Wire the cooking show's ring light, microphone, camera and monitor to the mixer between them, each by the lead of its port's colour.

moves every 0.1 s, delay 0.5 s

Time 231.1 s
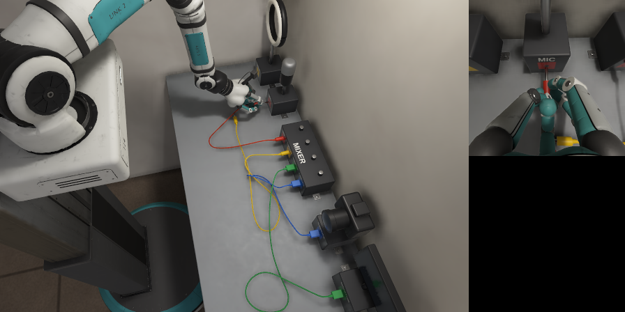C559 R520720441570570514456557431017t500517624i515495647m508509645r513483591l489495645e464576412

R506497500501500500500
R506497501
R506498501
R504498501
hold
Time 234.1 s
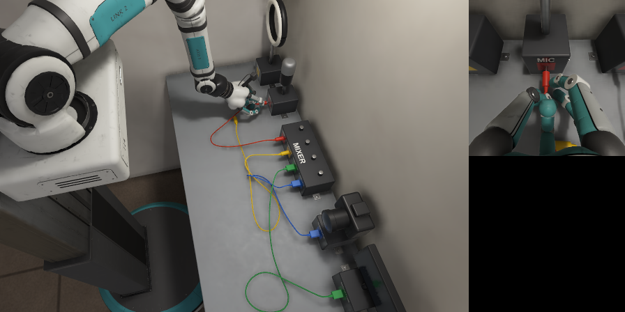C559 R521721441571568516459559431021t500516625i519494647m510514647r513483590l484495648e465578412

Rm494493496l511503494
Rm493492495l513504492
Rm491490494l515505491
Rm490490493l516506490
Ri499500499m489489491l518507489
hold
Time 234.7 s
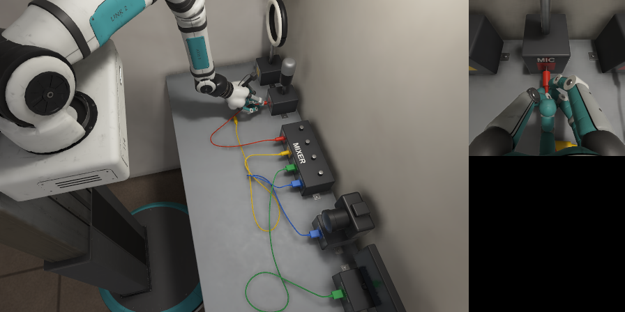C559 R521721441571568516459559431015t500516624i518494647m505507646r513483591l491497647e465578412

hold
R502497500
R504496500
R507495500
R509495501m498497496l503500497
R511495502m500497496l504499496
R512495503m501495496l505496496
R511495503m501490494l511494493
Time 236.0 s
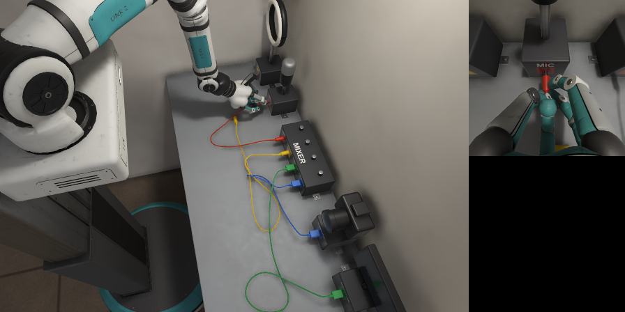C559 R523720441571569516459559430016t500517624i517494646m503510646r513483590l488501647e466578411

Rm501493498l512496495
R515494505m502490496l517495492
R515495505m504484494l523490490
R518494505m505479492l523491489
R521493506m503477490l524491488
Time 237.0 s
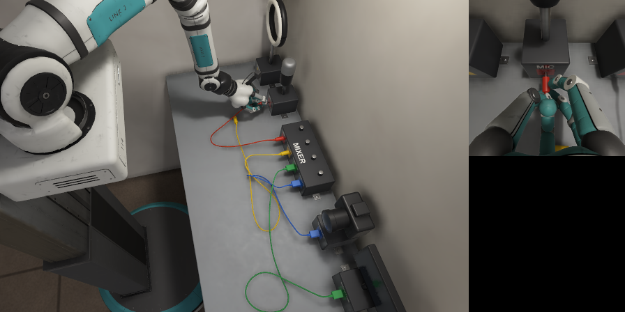C559 R524720441570570516458558430016t500517624i517494646m502510646r513483591l487502648e467577410

Rm504490498l514491495
Rm506485497l520489492
Rm506481494l525491488
Rm501482491l527488488
Ri500501500m496491494
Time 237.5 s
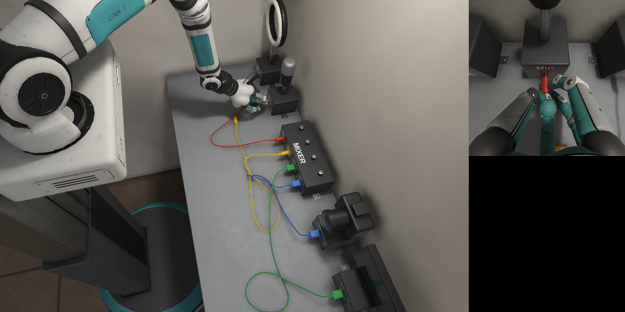C559 R524719441569571515458557429017t500517624i517494646m501511646r513483590l486503648e468576410

Rm495500498
R513496501m498508503
R515496502i498501500m499509504
R517495502i497501500m499508504
R519495502m499514505
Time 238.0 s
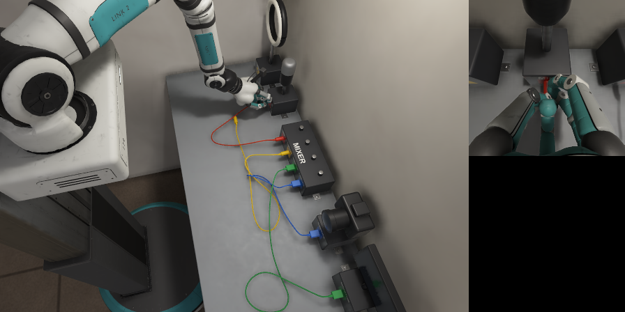C559 R528718443570570516458558430015t500516624i518493646m509501646r513483591l483509647e469576409

R519496502t500502497i497497501m499520507
Ri499494501m500524508
Ri500489501m501527508
Ri502485501m502529509
Ri506486501m504524509l519485494
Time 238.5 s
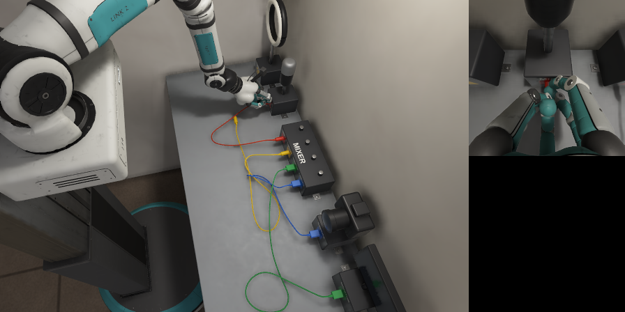C559 R528718443570570516458558430012t500517624i517496646m503499643r513483591l484511646e469576409

Ri509487501m502513501l502486500
Rt500502499i512489502m502512501l495482502
Ri517491505m503511501l495481502
Ri521491510m507510502l490494501
Ri522493510m512511505l495508500
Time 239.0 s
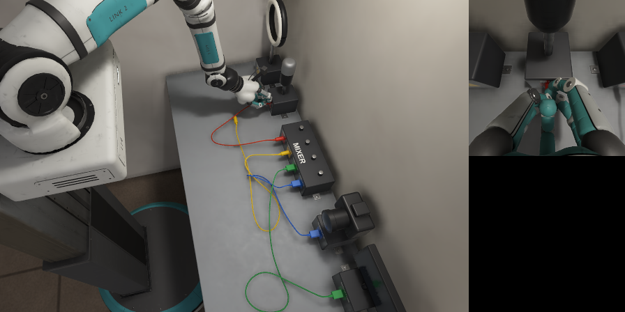C559 R529717444570570516458558430012t500517622i514497645m502503643r513483591l482515646e469576409

Ri522495510m508504503l499513499
R509500501i523496510m504500503l502512499
Rm500497501l503507499
Rt500502496i522495510
Ri522493511m499496499
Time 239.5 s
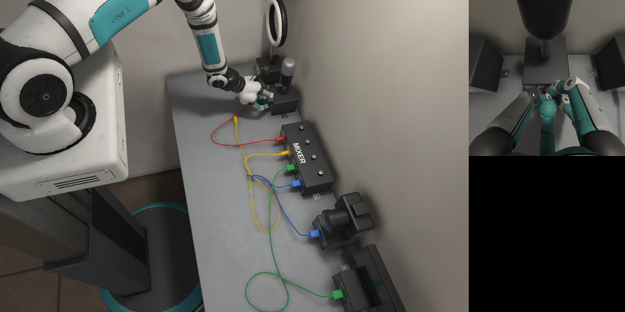C559 R531717443572568516459559431019t500517625i508499637m506514643r513483590l475498648e470577409

Rt500502497i521492511m499494499
Ri521490511m500493498
Ri520489510m501493497l501501499
R503502499i520488510m502493497l502502499
R497503498m503495498l502503499
R493504496i506499506m500503501l501501500
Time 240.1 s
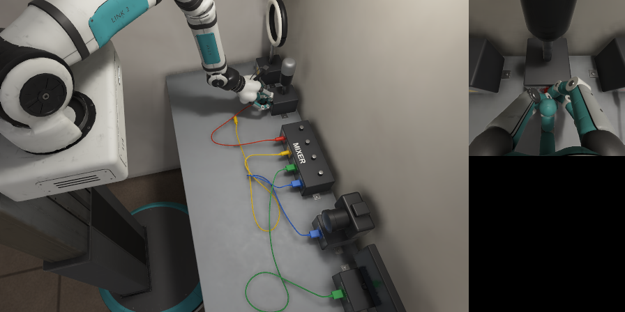C559 R531717444572568516459559431022t500517623i510502637m511516646r513483591l476512647e469577409

R490504495i503504505
R489504495i499508502
R491502497t500503497i502502503l501494500
Ri502496502m500502500l503488500
Ri502494502m500501500l503486500
Ri501495501l502488500
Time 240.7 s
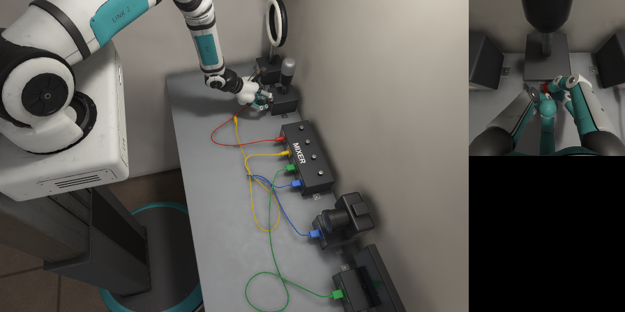C559 R529718443572568516459560431020t500516624i516495642m513510645r513483590l476513647e468577410

R497499498l501492500
R493500497i501498500
R489501496
R486503495l500499500
R488502496
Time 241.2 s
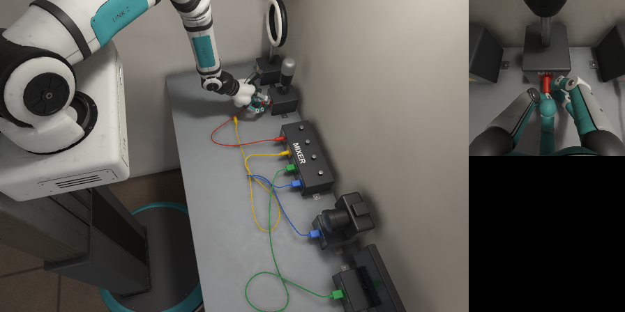C559 R526719442572568516459560431022t500516624i519497646m512515646r513483591l480502647e467578410

hold
hold
hold
hold
hold
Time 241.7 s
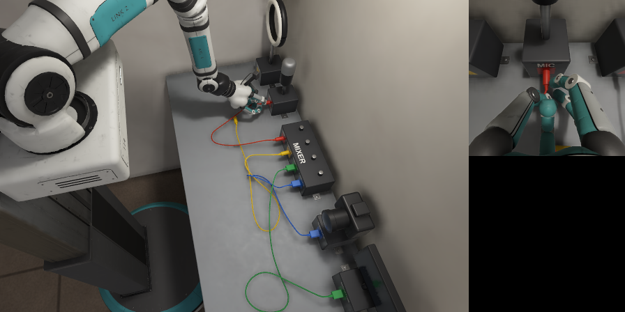C559 R522720441571568516459559431022t500516625i519494646m511516646r513483590l481495647e465578412

hold
R500499498
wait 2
R499499499
R500499500
R506498501
R512497502500500499500
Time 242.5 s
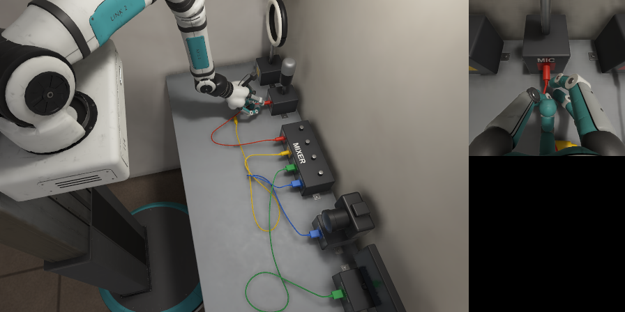C559 R521721441571568516459559431022t500516625i520494646m511516646r513483590l481494647e465578412

R515497503
R514497503500500499500
R508497501
R502498500
hold
hold
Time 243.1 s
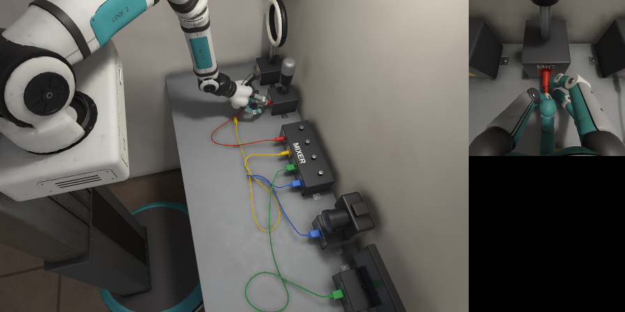C559 R525720441572568516460560431022t500517624i520494646m511516646r513483591l481494647e466579411

Ri496501500m494491499l510503499
Rm488484488l521506487
Rm487483487l521506487
Rm487483486l520507486
Rm486485485l519508485
Rm485486485l519509485
hold
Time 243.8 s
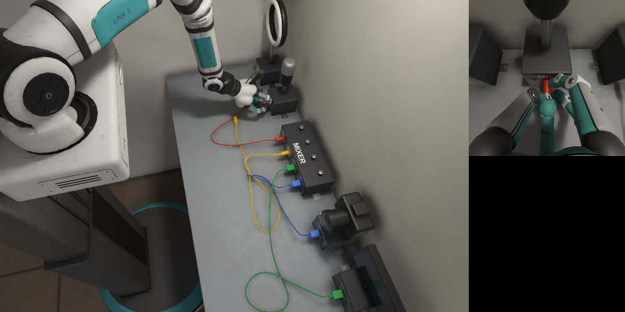C559 R528720442572567516460560431021t500517624i519494646m511515646r513483591l482495647e468579410

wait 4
R499496499
hold
R498496499
hold
hold
R497497498
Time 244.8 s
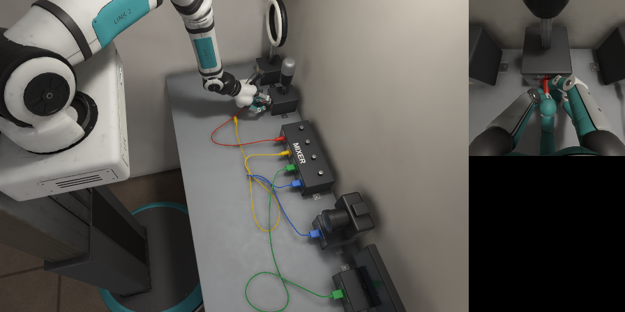C559 R528720442572567516460560431017t500517624i516495646m508508643r513483591l489495644e468579410

R495497498
R494497497
R493497497
hold
hold
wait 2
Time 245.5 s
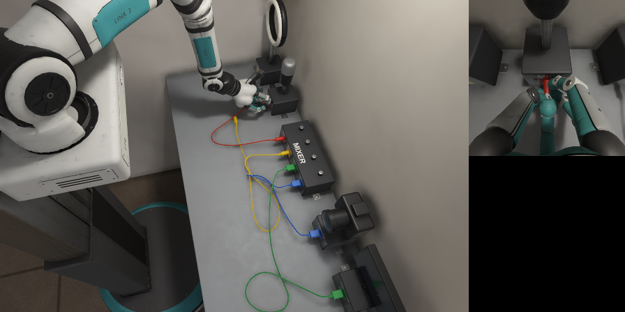C559 R527719443573567516460560431016t500516625i516495646m508508643r513483590l491495643e467579410

Rt500502497i504499501m498500497l499501498
Ri504499500m506509500l490497500
Rl489498500
Rm506509500l489498500
Rt500502498m503505502l492500503
Rm499501503l497502504
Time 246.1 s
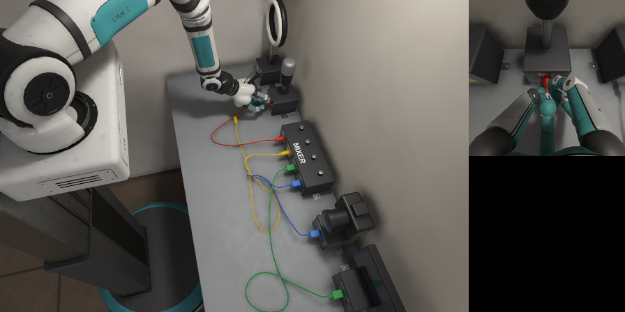C559 R526719442573567516460560431017t500517624i516495646m508507642r513483591l493493642e467578411

Rm497498503l502503503
Rm497498502l503502502
Rt500503497m498499502l502502502
hold
hold
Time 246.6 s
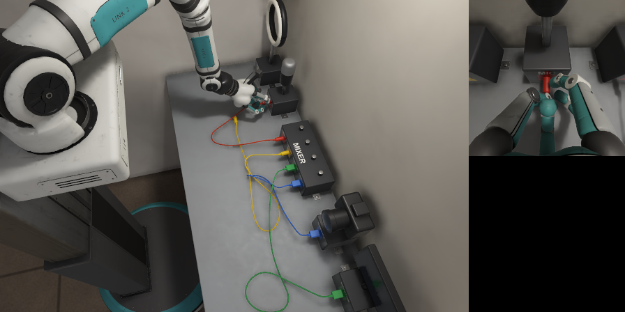C559 R526719442572567516460560431024t500516624i519494646m514516642r513483591l481491642e467578411

hold
hold
hold
hold
R499500499
hold
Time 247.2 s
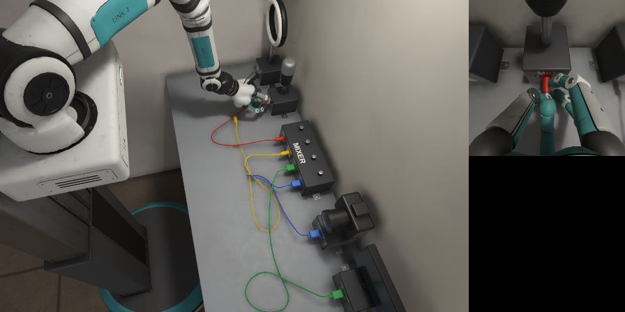C559 R526719442572567516460560431022t500516625i520494646m511515647r513483591l483494646e467578411

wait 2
R504500499
R507502500
hold
R501500499
Ri500500501
hold
Ri501499501m494491499l510503499
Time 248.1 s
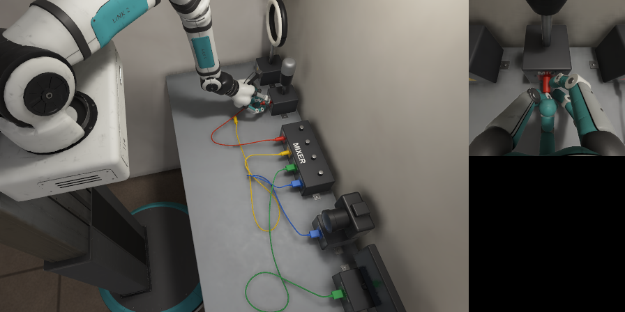C559 R527720442572567516460560431022t500517624i520494646m511515647r513483591l483494646e467579410

Rm487483487l520507487
Rm487483487l520507487
Ri495501500m487483486l520507486
Ri492501501m486484486l520508486
Ri489502499m485485485
Ri493501499l519509485
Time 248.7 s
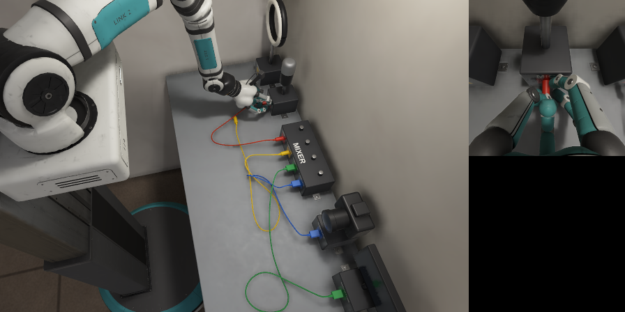C559 R528721442572567516460560431019t500516625i518494646m509512647r513483590l486495647e468580410

Ri494501497m486485485l520509485
Ri496500496m487485486
hold
hold
Ri501499499
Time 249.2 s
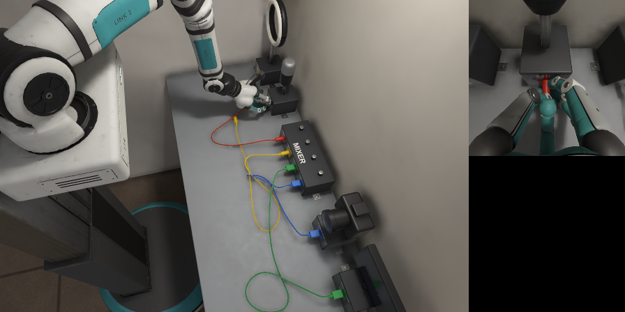C559 R528721442572567516460560431017t500517624i515495648m507509644r513483591l487495645e468580410

R499497499t500503496
R498497499i501499500
hold
Rt500502497
Ri499500500
hold
hold
R497497499
R496497499
R495498498
R494498498
R494498498
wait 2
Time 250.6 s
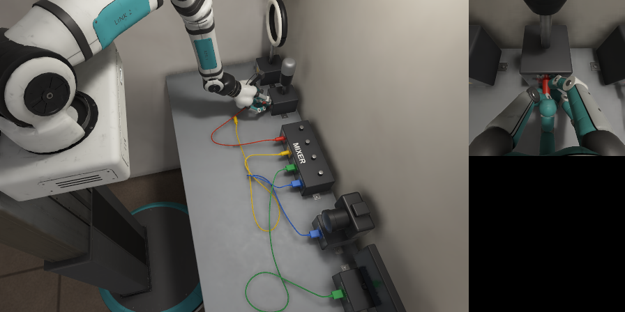C559 R528721442572567516460560431017t500516624i516495647m507508644r513483590l488495645e468580410

R493498497
R491499497
hold
Ri497501499
Ri495502498
Rt500502498i493503497
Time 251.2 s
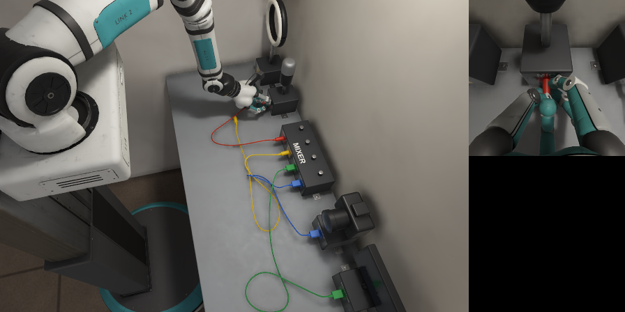C559 R528721442573567516460560431017t500517623i517494647m509508644r513483591l489494645e467580410

Ri500500498m498500496l501502496
Ri504499499m506509500l490497500
Ri508497499m506509500
Ri510496500m507508499l490496499
Ri504498501m501503502l497500502
R500500498t500503497i500500501m497499502l502502502
Rt500503496m494496502l505504502
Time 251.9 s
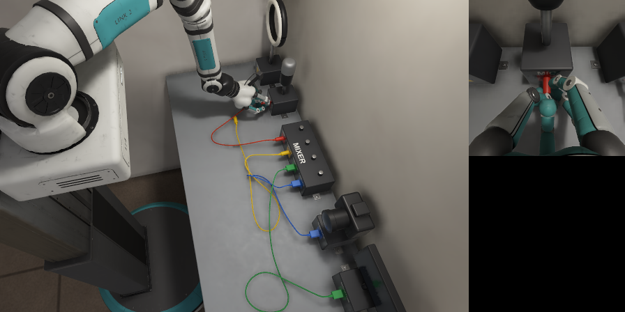C559 R526721442573567516460560431018t500516624i518495647m510508644r513483590l489493644e467580411

Rm495497502l504503502
Rl503502501
hold
Rt500502498m499500500l501501500
hold
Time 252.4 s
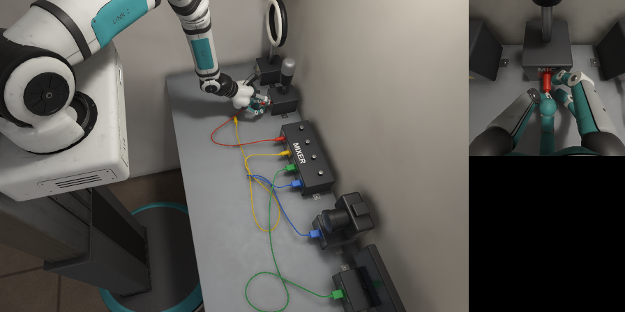C559 R525721442572567516460560431023t500517624i525492647m514515645r513483591l481492646e466580411

hold
Rt500502498
hold
R500499498
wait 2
R499499499
hold
R498497499500499500500
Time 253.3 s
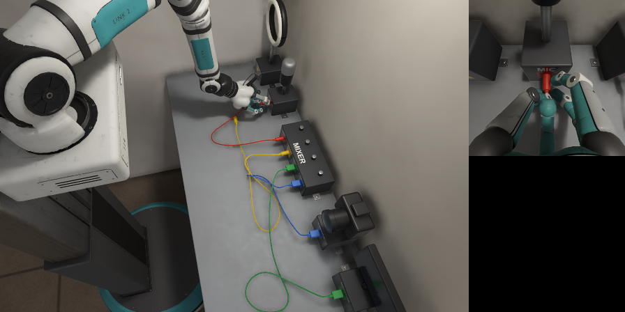C559 R525721442572567516460560431020t500516624i523492647m510513647r513483590l485495647e467580411

R493490497500497500500
R488483495500494500500
R485479491500489500500
R485480488500485500500
R487485485500483500500
R490491485500482500500
R492495484501482500500t500503497
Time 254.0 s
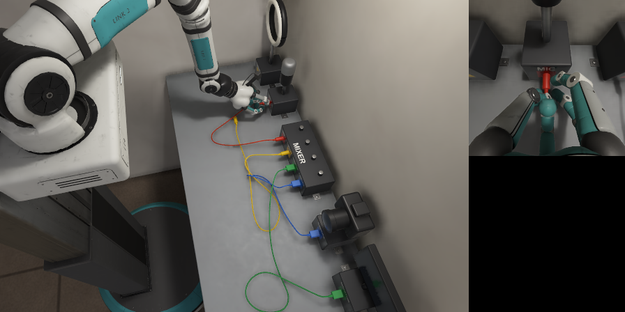C559 R524720441572567517461560430020t500516624i523492647m510513647r513483591l485495647e466578411

R493497484501482500500
R493498484500482500500
R494499484500482500500
R494499484500482500500
R494499484501482500500
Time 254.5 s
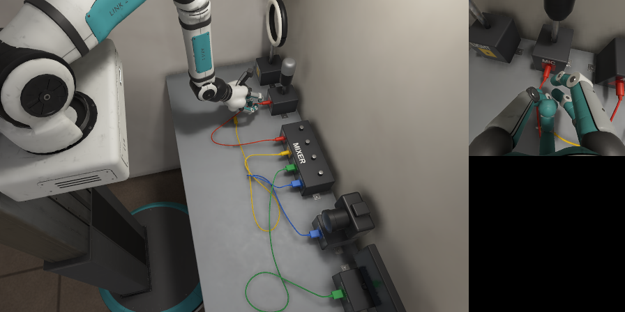C559 R517712436565567536482559422020t500516625i523492647m510513647r513483590l485495647e471568406

R494500484501482500500
R495500484500482500500
R495500484500482500500
R495500485501482501500
R495501485501482501500
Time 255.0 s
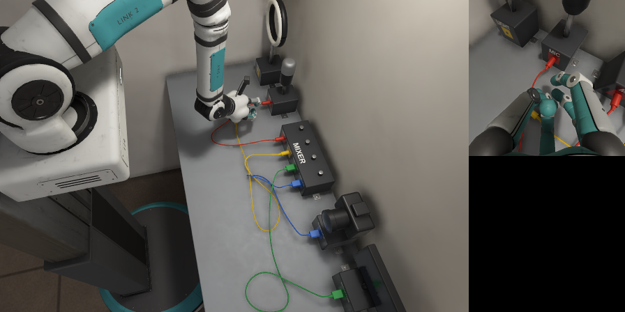C559 R513711429550567555508559420020t500516625i523492647m510513647r513483591l485495647e483567395

R495502485500482500500
R495502485500481500500
R495502485500481500500
R495502485500482500500
R494503485500482501500
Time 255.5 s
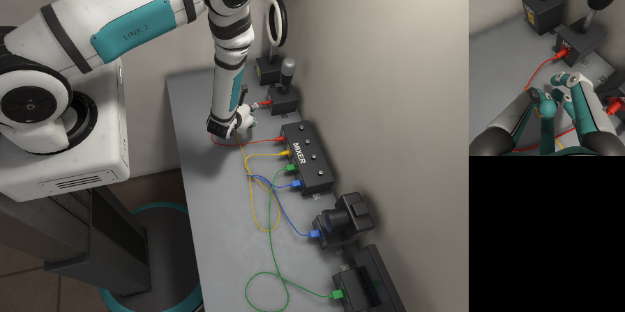C559 R510711421529567569534560427020t500516625i523492647m510513647r513483591l485495647e495568379

R494503485500482501500
R495503486500483500500
R497502491500489500500
hold
hold
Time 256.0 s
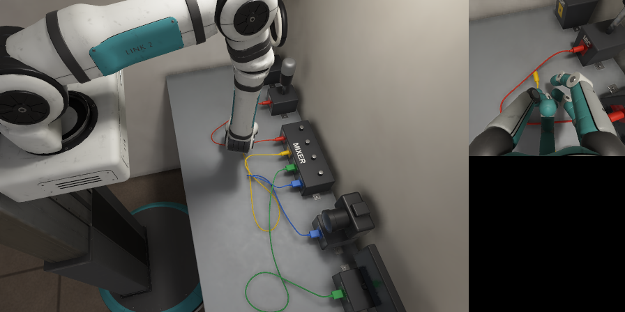C559 R507713413504567574556560443020t500516625i523492647m510513647r513483591l485495647e501569366

hold
hold
R498501508
R496503517
R494506526
